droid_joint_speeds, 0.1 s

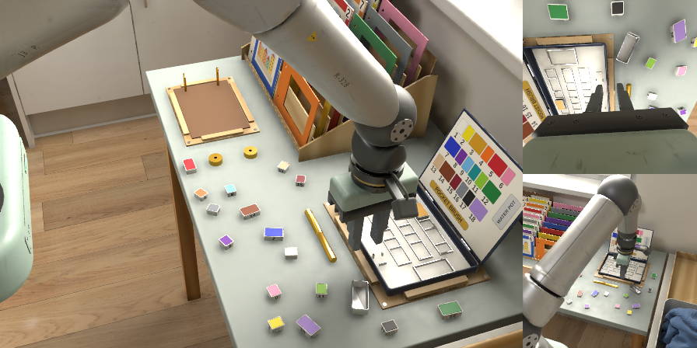R joints 27 53 22 93 -28 39 -84, 594 -114 53, 1 0 -100, -100 -5 -1, 25. Torso joints 541. Base. Camera 265 -644 726, 23 71 -67, 95 -30 0

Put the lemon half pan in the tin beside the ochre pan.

[0.34, -0.29, -0.04, 0.69, -0.09, -0.37, -0.18, 0.77, 0.000, 0.000, 0.000, 0.00]
